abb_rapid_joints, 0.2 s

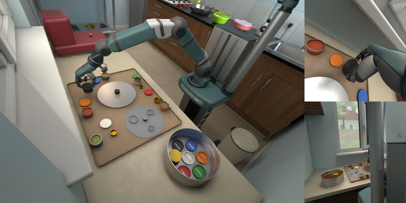R joints 19 41 71 31 -1, 729 -216 93, -2 -1 -100, 95 -31 -1, 32, tips 15 14 124, 15 79 125, 6 43 69. Torso joints 488. Base. Camera 815 434 626, -46 -53 -71, -83 54 14
MoveAbsJ [19.1,40.9,71.5,31.4,-1.3], vmax, fine, tool0;
g_MoveTo 32.0;
Set_thumb [15.2,14.3,123.9];
Set_index [15.2,79.0,125.2];
Set_middle [6.2,43.4,69.4];
Set_torso [487.8];
Set_base [0.0,0.0,0.0];

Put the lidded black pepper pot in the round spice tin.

MoveAbsJ [15.5,34.4,80.4,30.4,-3.0], vmax, fine, tool0;
g_MoveTo 17.0;
Set_thumb [16.0,28.3,122.1];
Set_index [16.2,64.8,123.5];
Set_middle [6.2,43.4,66.4];
Set_base [-0.1,0.0,0.0];
